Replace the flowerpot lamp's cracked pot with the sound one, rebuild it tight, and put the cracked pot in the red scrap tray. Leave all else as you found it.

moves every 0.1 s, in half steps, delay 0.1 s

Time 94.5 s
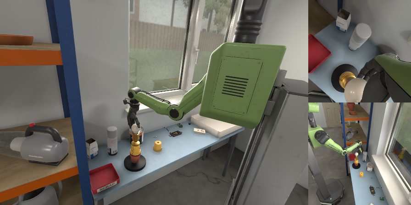C521 R479626465537581454454559566062t515508625i522585625m504585625r488585621e538581438

R513500503505612503500
R515500501503610503500
R512498499503608505500
R511500495501608506500
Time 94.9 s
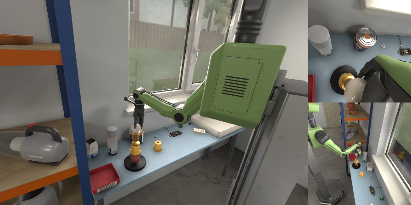C521 R480626465491583445516556581062t515508625i522585625m504585625r488585621e545585437

R511500493499608506500
R510502491497608505500
R508502490497608505500
R503500489495608505500
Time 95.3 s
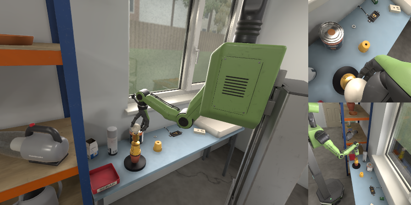C521 R481626465451582469567558547062t515508625i522585625m504585625r488585621e550589432

R502500489495606503500
R500500492494586501500
R501502494496562501500
R499500496498534500500
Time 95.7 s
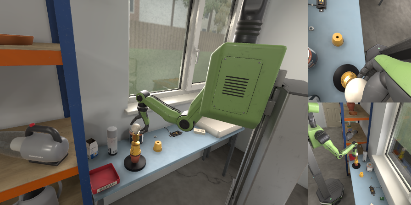C521 R481626464440580508579560489062t515508625i522585625m504585625r488585621e550590428

hold
hold
hold
R500500500500498500500t500504500i499495500m500495500r500495500
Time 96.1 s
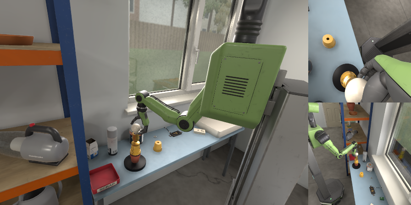C521 R481626464442580516576560476062t515508625i522585625m504585625r488585621e549590427

R500500502500494500500
R501500504502484500500t500504500i500495500m500495500r500495500
R501500504502470500500t500504500i501500500m500495500r500495500
R501500506504448499500t500504500i500501500m500495500r500495500
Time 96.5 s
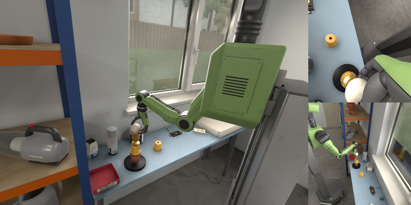C521 R481626465441580512578560483054t515511625i521581625m504581625r488580621e550590427

R500500508503428497500t499500500i500499500m501500500
R496500509505412497500t499505500i499496500m501500500
R495502512505400495500t499510499i500494500m500499500
R492502510503392495500t500512498i500494499m500497499
